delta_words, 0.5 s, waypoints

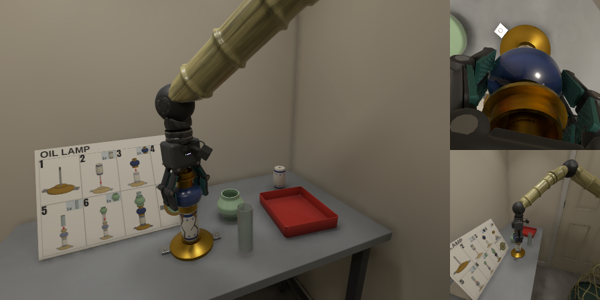R -113 268 481, 0 100 1, -71 0 -70, 80. Base. Camera 422, -2 30 95, 100 5 0

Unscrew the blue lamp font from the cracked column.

R left 1 up 1 away 1 ccw 61 close 6 B500500501
